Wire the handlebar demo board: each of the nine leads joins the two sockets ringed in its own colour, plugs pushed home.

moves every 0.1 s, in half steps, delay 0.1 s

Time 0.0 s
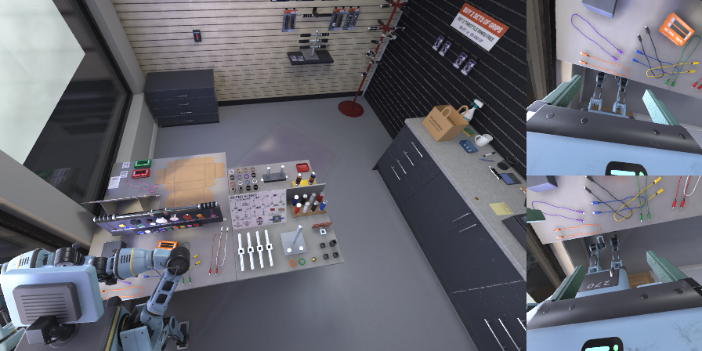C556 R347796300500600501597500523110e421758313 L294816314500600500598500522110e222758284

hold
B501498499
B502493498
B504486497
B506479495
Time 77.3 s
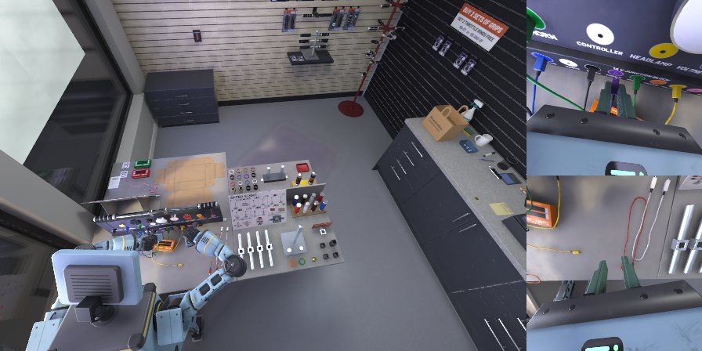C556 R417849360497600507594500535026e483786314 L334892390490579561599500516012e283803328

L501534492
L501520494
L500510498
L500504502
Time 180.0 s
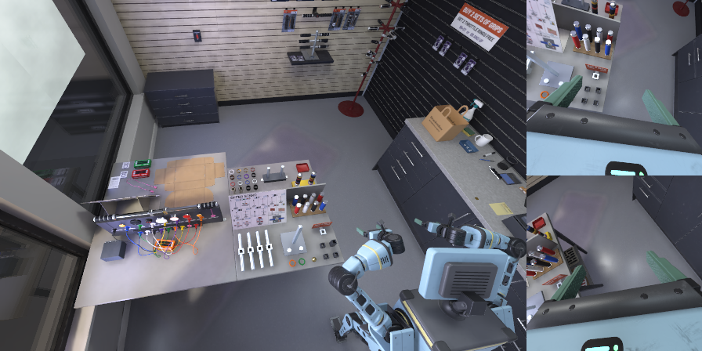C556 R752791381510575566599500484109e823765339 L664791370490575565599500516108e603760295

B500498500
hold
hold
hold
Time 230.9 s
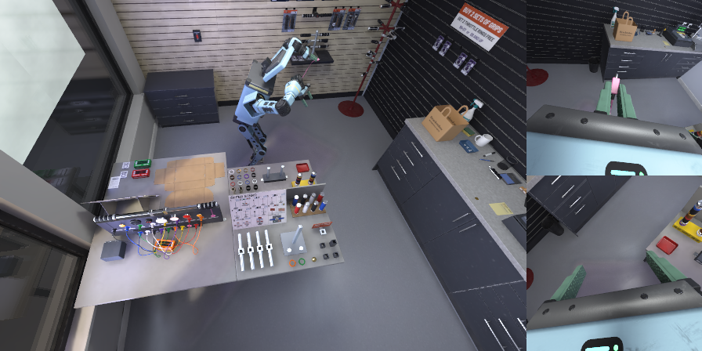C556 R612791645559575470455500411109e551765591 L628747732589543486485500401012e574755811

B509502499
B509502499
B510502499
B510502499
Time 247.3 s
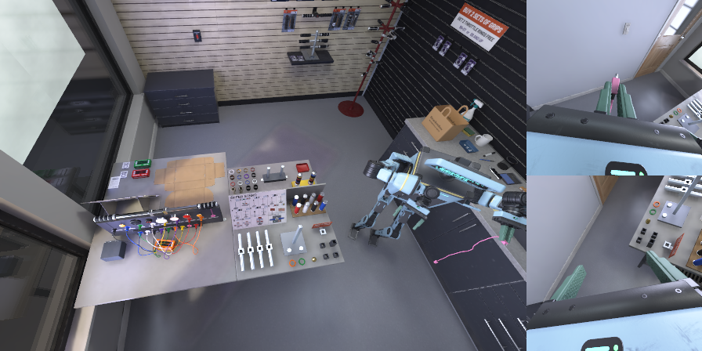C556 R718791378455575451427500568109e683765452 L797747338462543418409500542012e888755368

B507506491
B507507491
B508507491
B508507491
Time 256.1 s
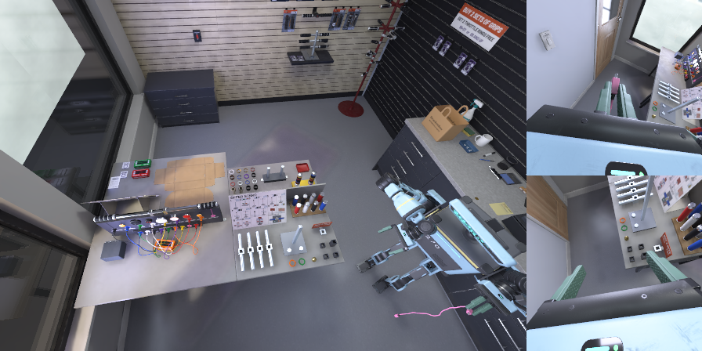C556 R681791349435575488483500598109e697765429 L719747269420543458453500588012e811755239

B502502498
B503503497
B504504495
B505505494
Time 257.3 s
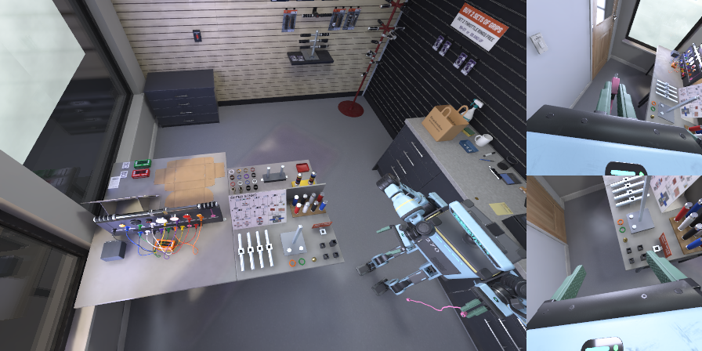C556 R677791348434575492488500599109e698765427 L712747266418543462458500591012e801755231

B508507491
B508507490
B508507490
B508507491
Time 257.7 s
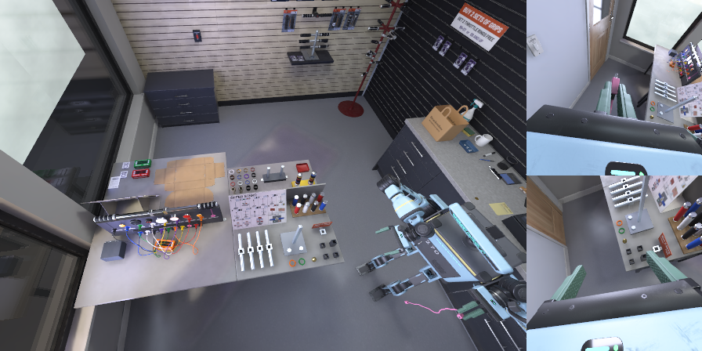C556 R675791347434575494491500600109e698765426 L707747264417543465461500592012e795755227

B508507491
B508507491
B507507491
B507506492
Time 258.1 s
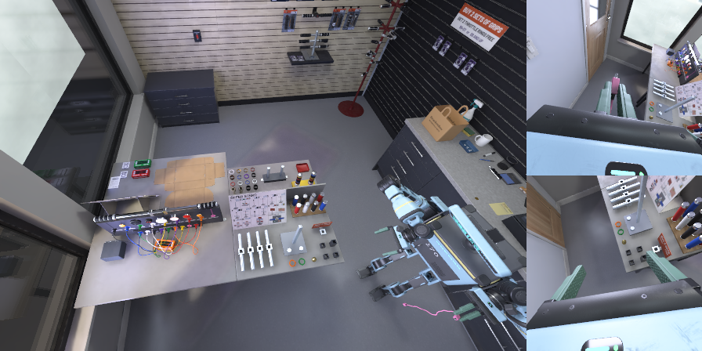C556 R673791347434575495493500600109e698765425 L703747263416543467463500593012e790755223

B506506493
B506505494
B505505494
B504504494
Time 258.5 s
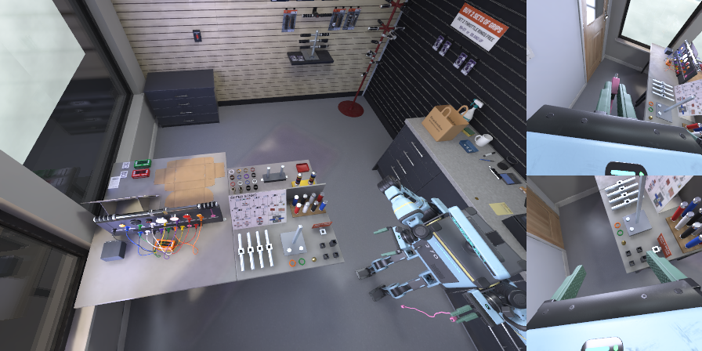C556 R671791346434575497495500600109e698765423 L700747262416543468465500594012e786755221

B504503495
B503503497
B502502498
B502501498
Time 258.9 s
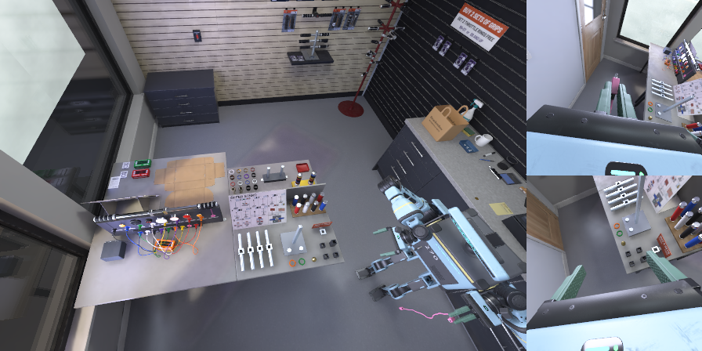C556 R670791346434575497497500600109e698765423 L698747262415543469466500594012e784755219

hold
hold
hold
B500501499
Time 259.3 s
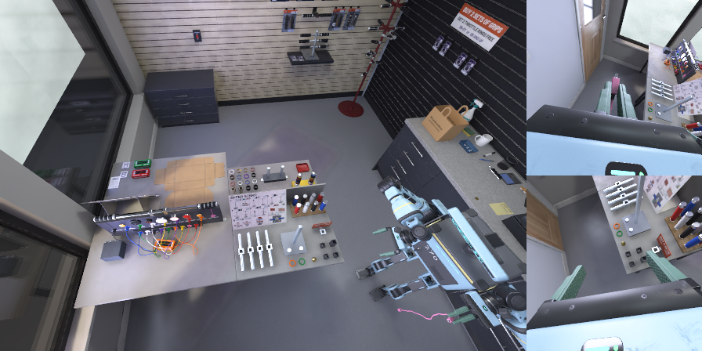C556 R670791346434575498497500600109e698765423 L697747262415543470466500594012e783755219

hold
B501501498
B502502498
hold
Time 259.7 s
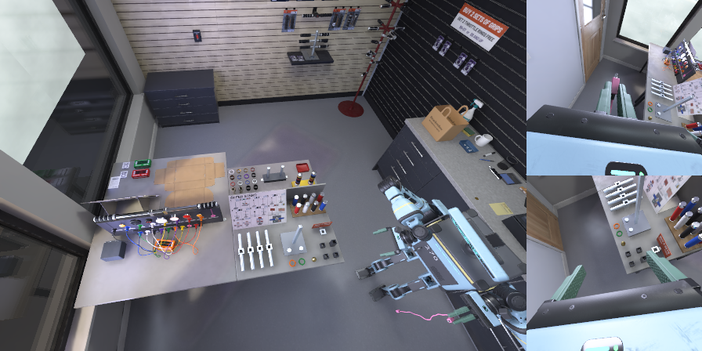C556 R670791346434575498497500600109e698765423 L697747261415543470467500594012e782755218

B502502498
B502502497
B503502497
B503502497
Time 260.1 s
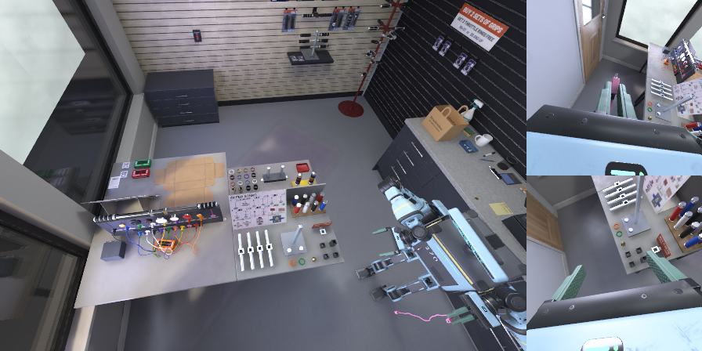C556 R670791346434575498498500600109e698765423 L696747261415543471467500595012e781755217

B503502497
B503503497
B503503496
B503503496
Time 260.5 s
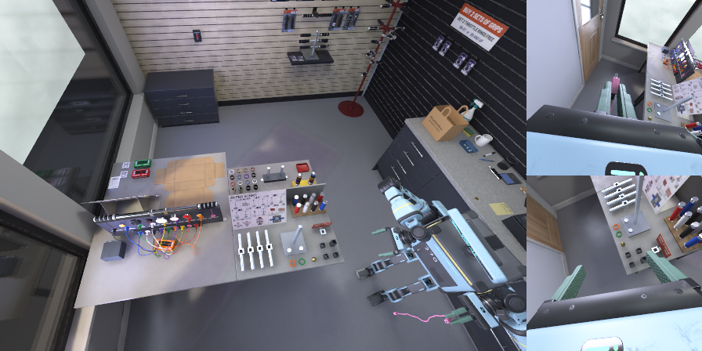C556 R669791346434575499499500600109e698765422 L694747261415543471468500595012e779755216

B503503496
B504503496
B504504495
B504504495
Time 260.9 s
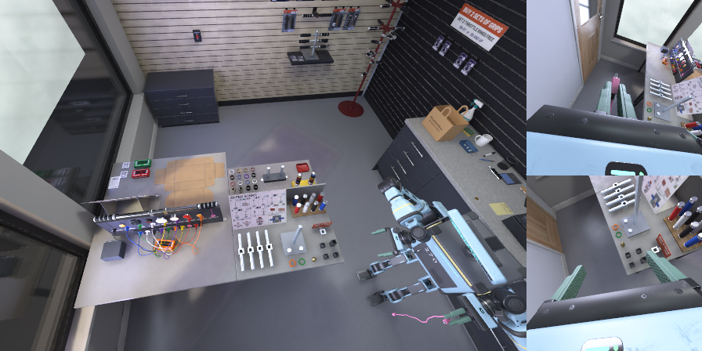C556 R668791346434575500500500600109e698765422 L692747260414543473469500595012e776755215

B504504495
B504503496
B504503495
B504504495
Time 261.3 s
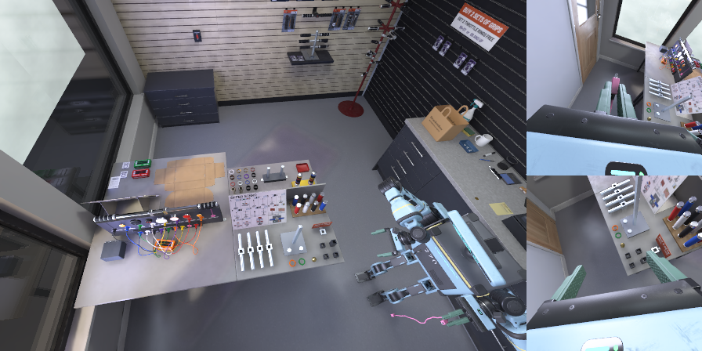C556 R667791346434575501502500600109e698765421 L689747260414543474471500596012e773755213

B504504495
B504504495
B504504495
B504504495
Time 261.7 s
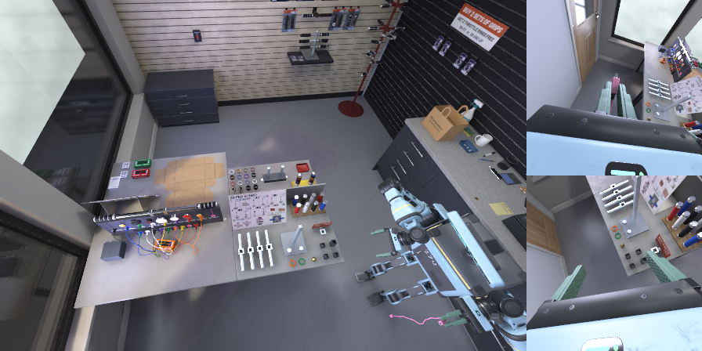C556 R666791345434575502503500600109e698765420 L687747259413543475472500596012e770755211

B504503496
B504503496
B504503496
B503503495
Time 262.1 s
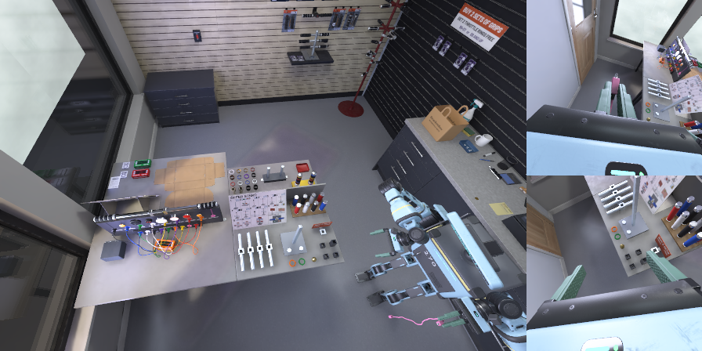C556 R664791345434575503505500600109e698765420 L685747259413543476474500596012e767755210

B503503496
B503503496
B503503496
B503503496
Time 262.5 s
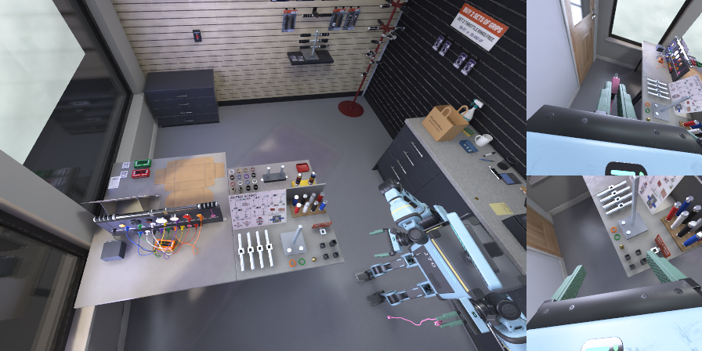C556 R664791345434575504506500600109e698765419 L683747259413543477475500597012e765755208

B503503497
B503503497
B503502497
B502502497
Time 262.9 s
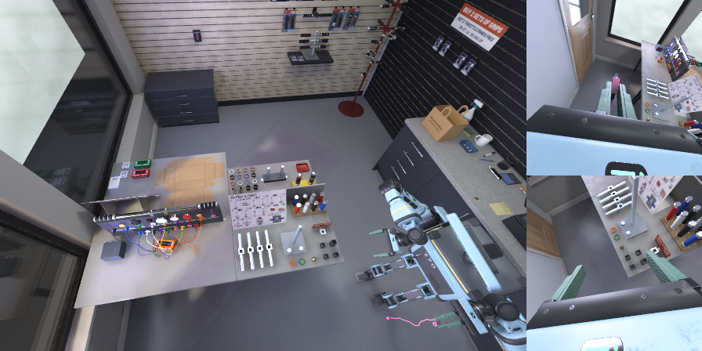C556 R663791345434575504507500600109e698765419 L681747258413543478476500597012e763755207

B502502498
hold
B501501499
B501501498
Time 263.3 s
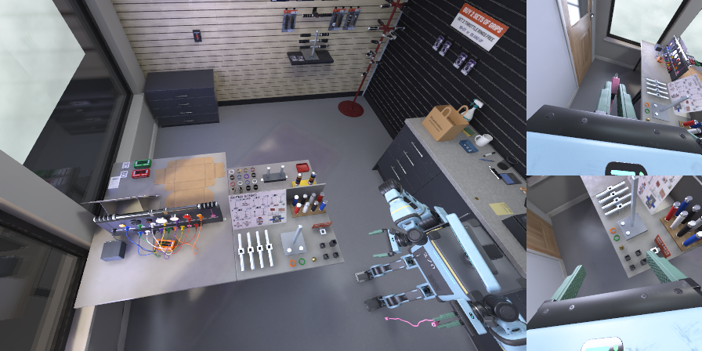C556 R662791345434575505507500600109e698765418 L680747258412543479476500597012e762755207

hold
hold
hold
B502502498
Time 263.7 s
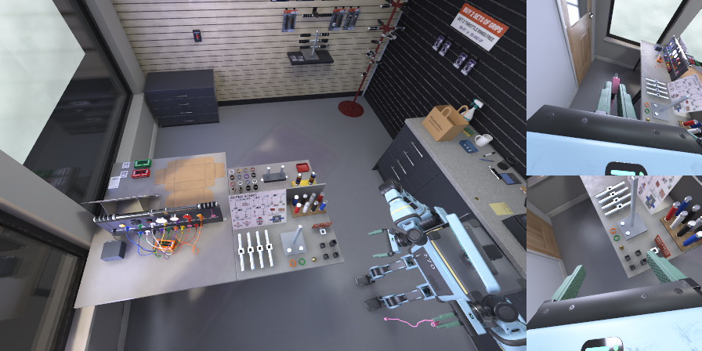C556 R662791345434575505508500600109e698765418 L680747258412543479477500597012e761755206

B506505493
B511510487
B516515481
B522519475
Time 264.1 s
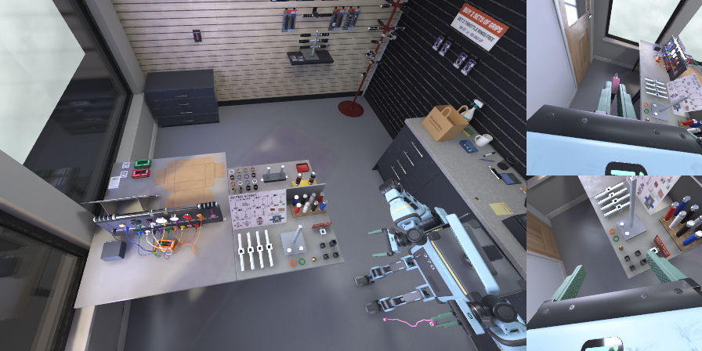C556 R661791345434575506510501599109e698765417 L676747258412543481479500598012e754755203

B527523469
B531526465
B534529461
B537532457
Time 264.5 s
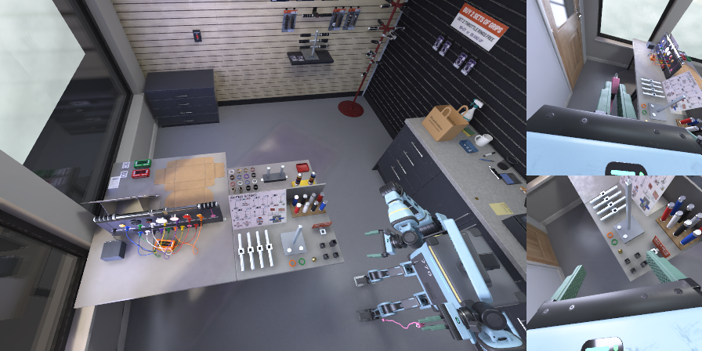C556 R653791345435575513520500598109e698765413 L660747256410543490488500599012e731755194

B540534454
B542535452
B543536451
B543536451
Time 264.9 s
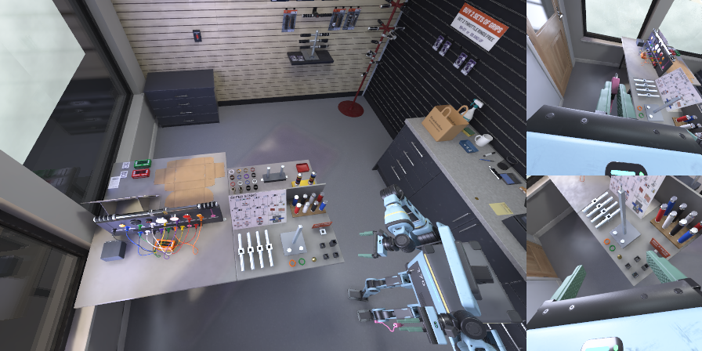C556 R643791345437575522533500594109e696765407 L638747257410543502502500600012e698755185

B542535452
B540533454
B538532456
B535530460
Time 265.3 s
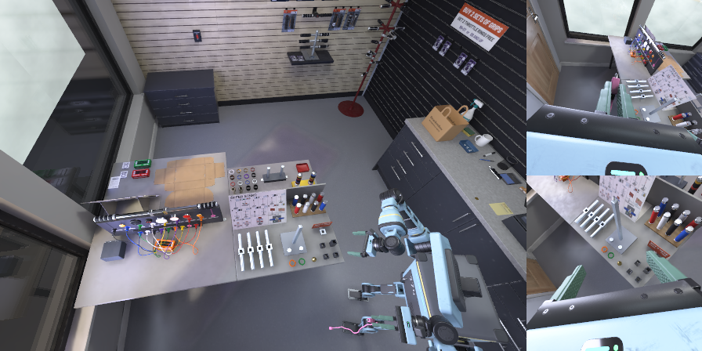C556 R632791348441575530546500589109e694765401 L614747261411543515517500599012e665755182

B531527464
B527523468
B522519473
B517515479
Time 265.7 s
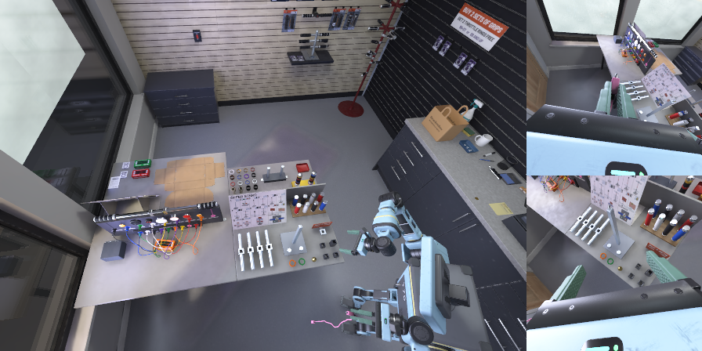C556 R625791351445575537555500583109e692765397 L598747266413544524527500596012e642755182

B512511486
B507506492
hold
B501502499
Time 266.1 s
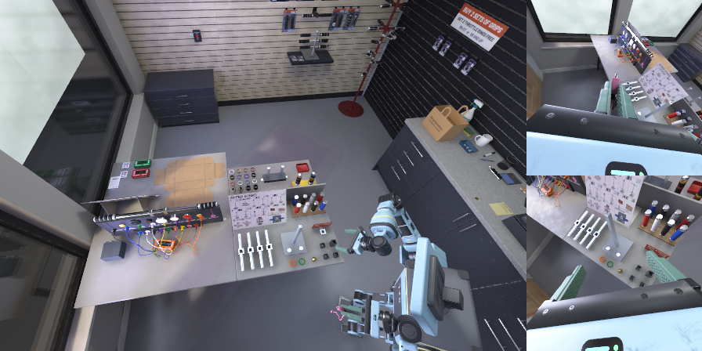C556 R622791352446575539558500581109e691765396 L592747269414544528531500595012e635755183

B502504498
B504506496
B506507494
B507509493
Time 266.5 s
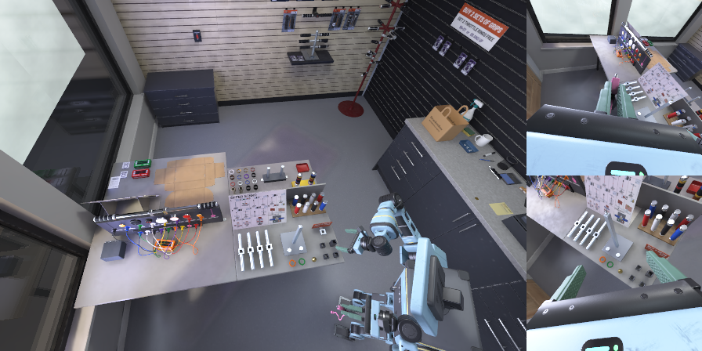C556 R622791352446575539559500581109e691765395 L591747268414543528531500595012e632755182

B508511491
B509513490
B511515488
B513516487
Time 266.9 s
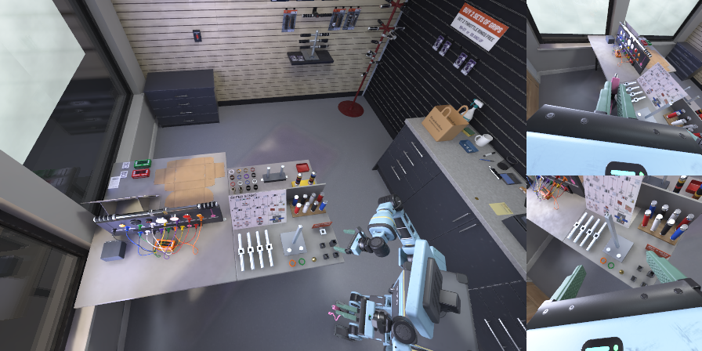C556 R619791351447575540561500579109e689765392 L586747269415543531534500594012e624755181

B514518485
B515519484
B516521483
B517523482
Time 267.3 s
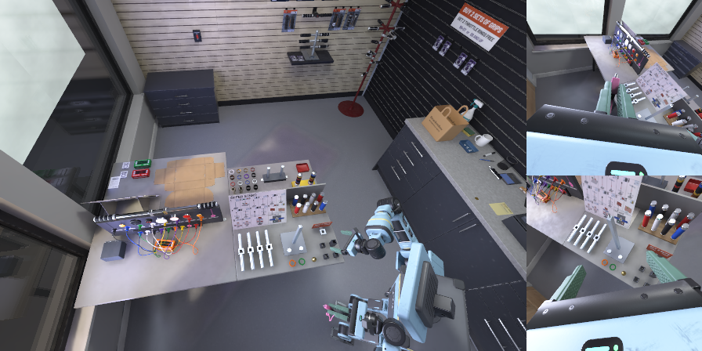C556 R614791350449575543565500576109e686765388 L578747270417543534538500592012e611755180

B518525480
B519526479
B521527478
B522528477
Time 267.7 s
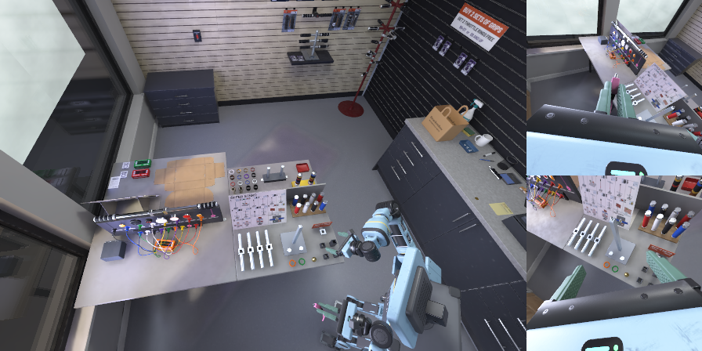C556 R608791349452575546569500572109e682765382 L567747270419543539544500590012e594755179

B523529476
B523531475
B524532474
B526534473
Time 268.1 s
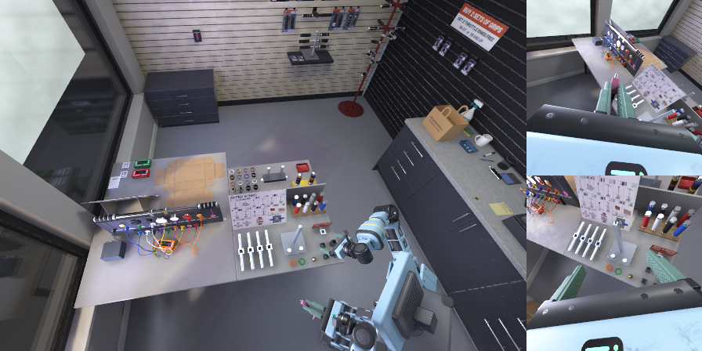C556 R601791348455575549574500567109e677765376 L554747273422543545550500587012e574755180

B527535472
B527535471
B528536470
B529537470
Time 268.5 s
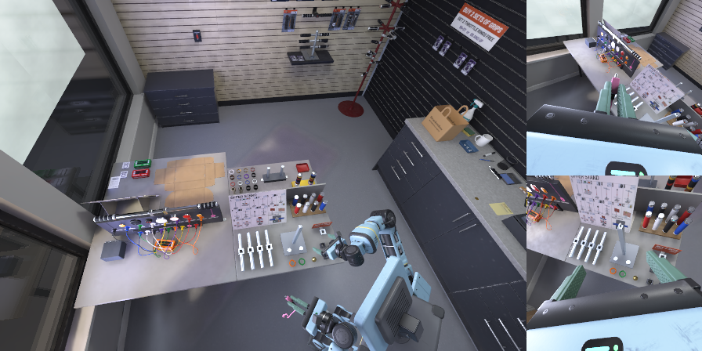C556 R591791348460575553580500559109e670765369 L537747278427543552558500581012e551755183

B529537469
B529538469
B530539468
B531539468
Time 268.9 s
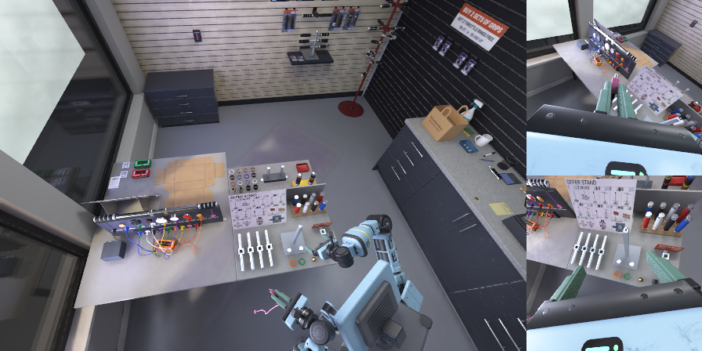C556 R583791348465575556585500553109e662765362 L523747283431543558565500576012e526755188

B531540467
B531540467
B531540467
B532540467
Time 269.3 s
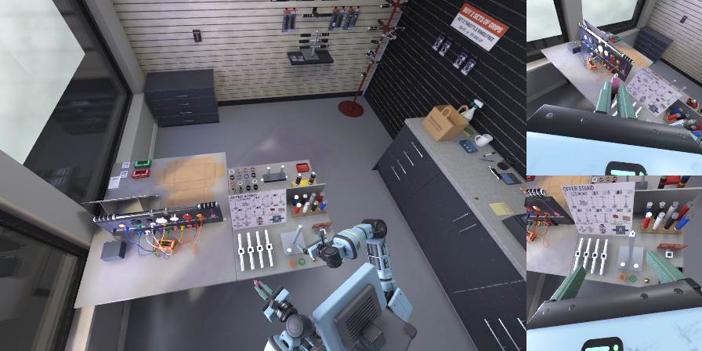C556 R573791350471575560590500544109e653765356 L507747290437543565572500570012e500755196

B532541467
B531541467
B531540467
B531540467
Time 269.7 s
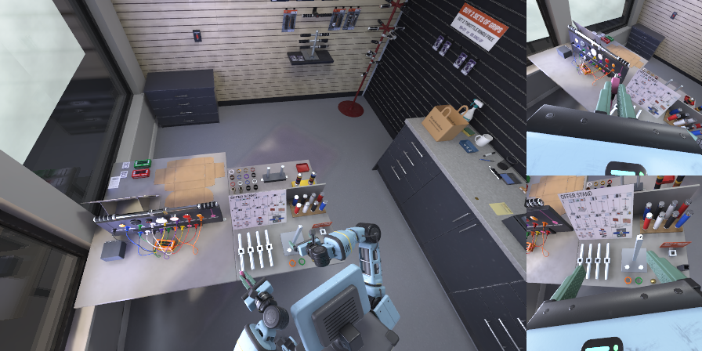C556 R563791352477575562594500535109e643765350 L491747300444544571578500562012e475755206

B531540467
B531540468
B531539468
B530538469
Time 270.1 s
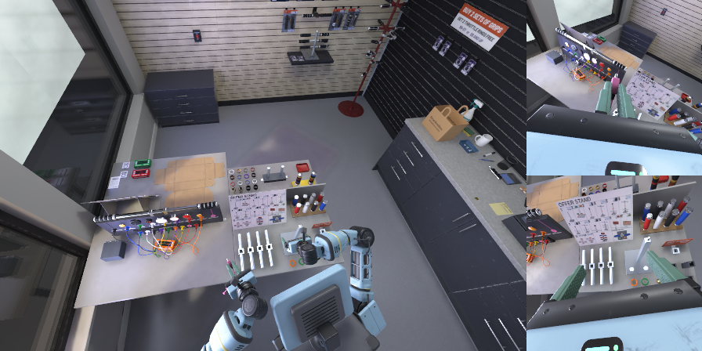C556 R553791356483575564597500526109e633765346 L477747311451543576584500554012e452755219

B529538469
B529538469
B528537470
B528536471
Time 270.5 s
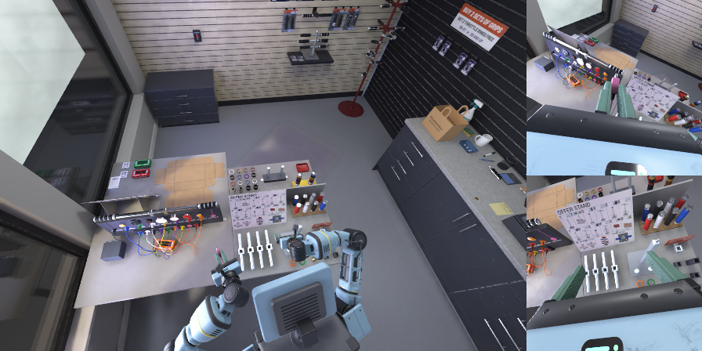C556 R545791360489575565599500516109e624765342 L465747322459543580589500546012e431755233

B527535472
B526533472
B525532473
B524532474
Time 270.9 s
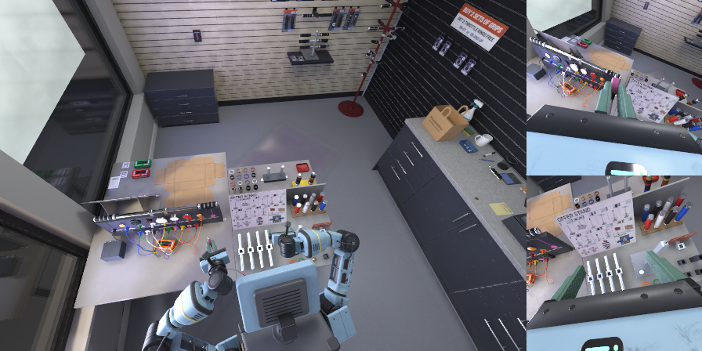C556 R537791365494575566600500508109e614765340 L454747334466543583592500538012e414755247

B523531475
B523529476
B522528477
B520527479
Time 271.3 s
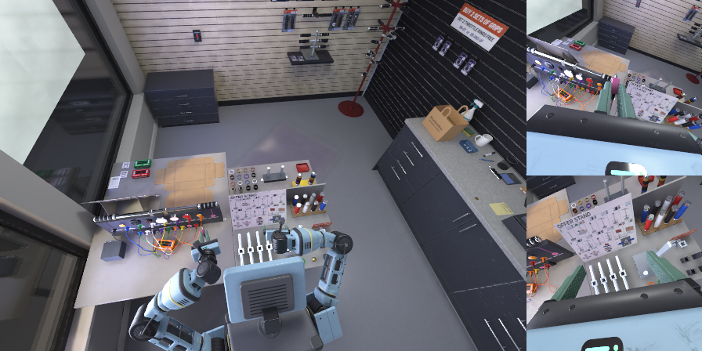C556 R531791369499575566600500501109e606765339 L446747344472543586595500531012e400755261

B519525480
B518523481
B517522482
B515521483
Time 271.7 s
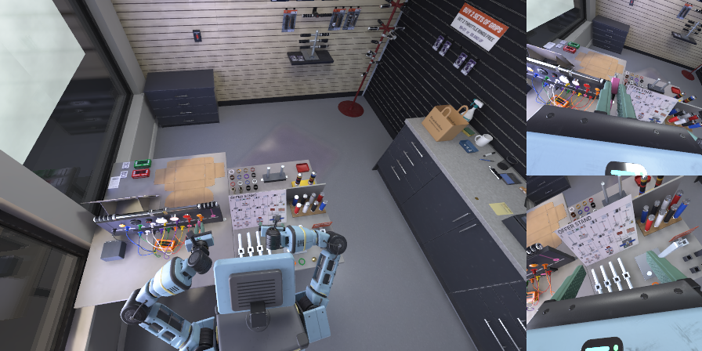C556 R526791373504575566600500494109e600765339 L439747354478543587597500525012e389755272

B514519484
B513517486
B512516488
B510514489
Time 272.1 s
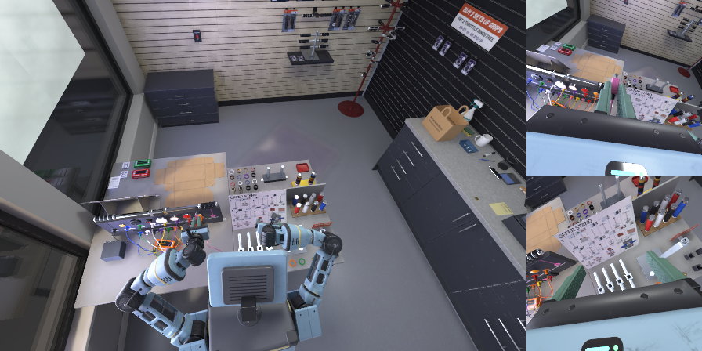C556 R523791376506575566600500490109e595765338 L435747360481543588598500521012e381755281

B509512490
B508510492
B506508493
B504506495
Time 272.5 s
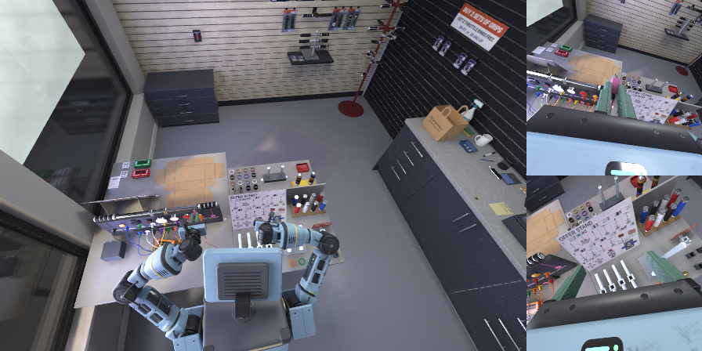C556 R521791378508575566599500487109e592765338 L433747365483543589598500519012e377755287

B503505496
hold
hold
hold
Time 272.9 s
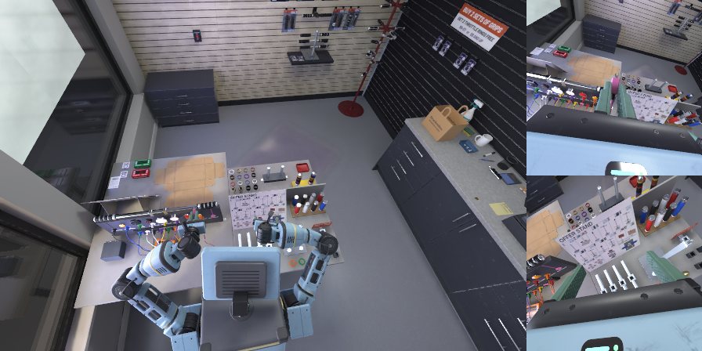C556 R520791379509575566599500486109e591765338 L432747366484543589598500518012e376755288

hold
hold
hold
hold
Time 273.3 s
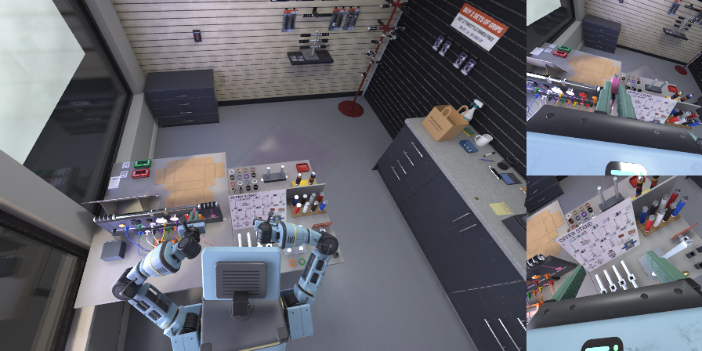C556 R520791378509575566599500486109e591765338 L432747366484543589598500518012e376755288

hold
hold
hold
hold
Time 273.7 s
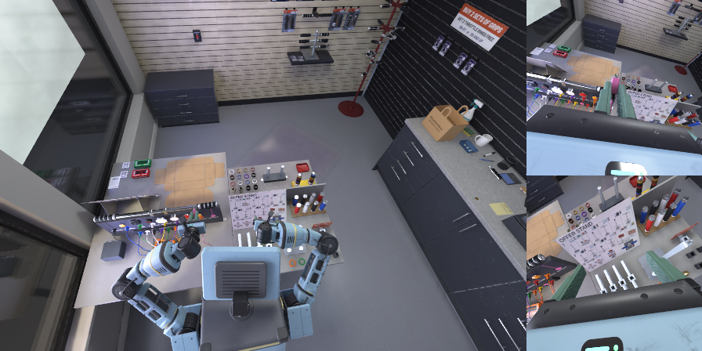C556 R520791378509575566599500486109e591765338 L432747366484543589598500518012e376755288

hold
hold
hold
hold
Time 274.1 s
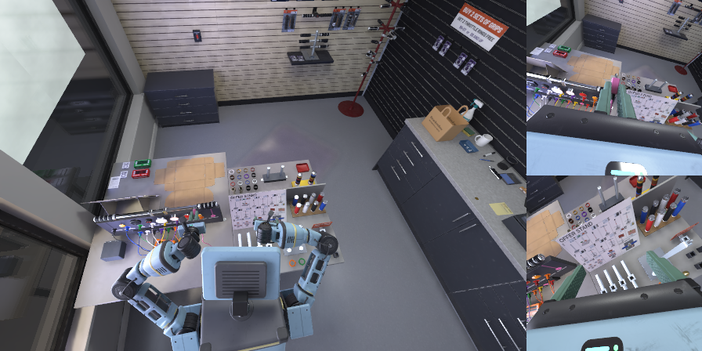C556 R520791378509575566599500486109e591765338 L432747366484543589598500518012e376755288

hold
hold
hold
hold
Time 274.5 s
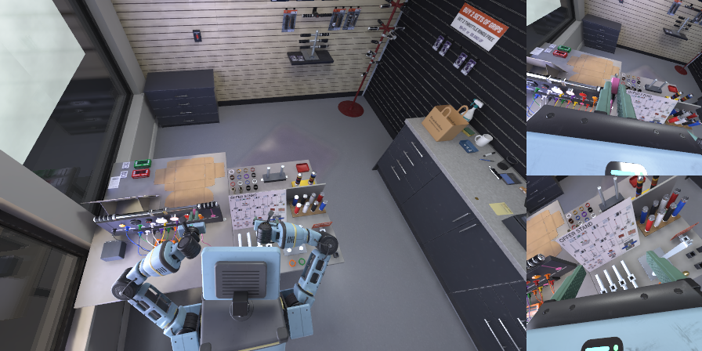C556 R520791378509575566599500486109e591765338 L432747366484543589598500518012e376755288

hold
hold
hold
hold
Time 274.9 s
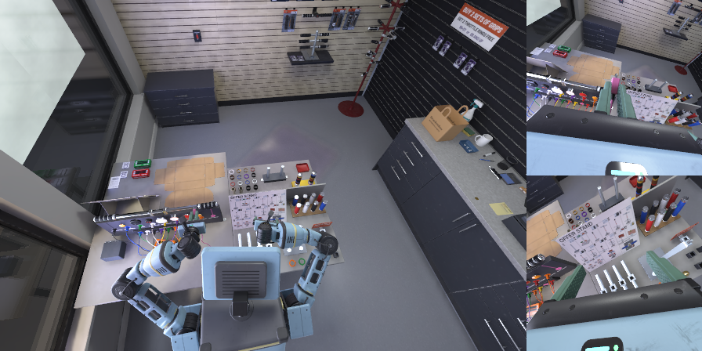C556 R520791378509575566599500486109e591765338 L432747366484543589598500518012e376755288

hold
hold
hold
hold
